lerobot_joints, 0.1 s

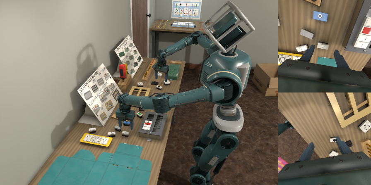R joints 95 62 -112 100 -90 73 -35, 447 -339 136, -1 0 -100, 95 -30 -1, 73. L joints 83 28 -106 63 -86 70 -59, 570 210 75, -1 -1 -100, -100 7 1, 65. Torso joints 474. Base. Camera 188 1308 1047, 22 -82 -53, -97 -25 -2
{"right_j1.pos": 95.4, "right_j2.pos": 62.5, "right_j3.pos": -112.4, "right_j4.pos": 100.2, "right_j5.pos": -90.4, "right_j6.pos": 72.7, "right_j7.pos": -35.1, "right_grip.pos": 66, "left_j1.pos": 82.5, "left_j2.pos": 28.0, "left_j3.pos": -106.1, "left_j4.pos": 62.7, "left_j5.pos": -86.0, "left_j6.pos": 69.5, "left_j7.pos": -59.1, "left_grip.pos": 59, "t1.pos": 473.8, "forward.pos": 0.0, "left.pos": 0.0, "turn_left.pos": 0.0}

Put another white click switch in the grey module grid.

{"right_j1.pos": 95.4, "right_j2.pos": 62.5, "right_j3.pos": -112.4, "right_j4.pos": 100.2, "right_j5.pos": -90.4, "right_j6.pos": 72.7, "right_j7.pos": -35.1, "right_grip.pos": 66, "left_j1.pos": 82.1, "left_j2.pos": 27.2, "left_j3.pos": -105.9, "left_j4.pos": 60.6, "left_j5.pos": -86.0, "left_j6.pos": 69.2, "left_j7.pos": -60.3, "left_grip.pos": 59, "t1.pos": 473.8, "forward.pos": 0.1, "left.pos": 0.0, "turn_left.pos": 0.0}
